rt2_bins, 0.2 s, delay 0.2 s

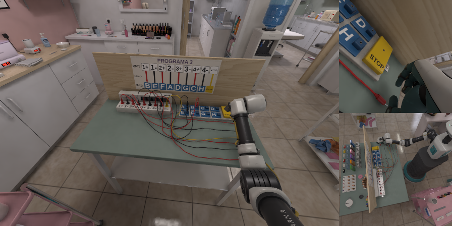R 633 -485 53, -3 -31 -95, 97 -24 5, 10, tips 18 29 106, 17 65 108, 6 43 75, -10 41 66, -22 39 60. Base. Head -6 35. Camera 142 -13 567, 74 -8 -67, -10 -99 1

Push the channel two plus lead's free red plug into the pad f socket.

0 128 128 127 128 129 128 228 128 128 128 128 128 128 128 128 128 128 128 128 128 128 128 128 128 128 128 128
